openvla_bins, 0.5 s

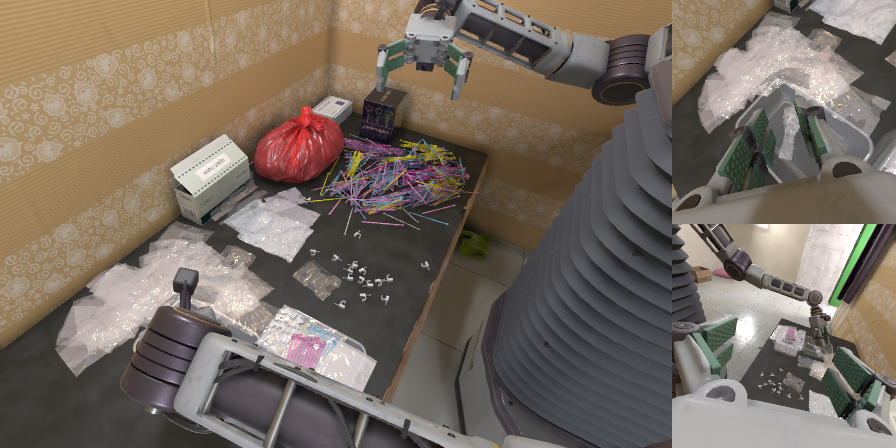R 133 -228 591, -28 85 -45, -96 -20 22, 112. L -222 159 543, -35 17 92, 89 -26 38, 36. Camera 588, 7 -72 -69

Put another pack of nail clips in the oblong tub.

128 128 128 128 128 128 255 176 121 79 149 122 137 89
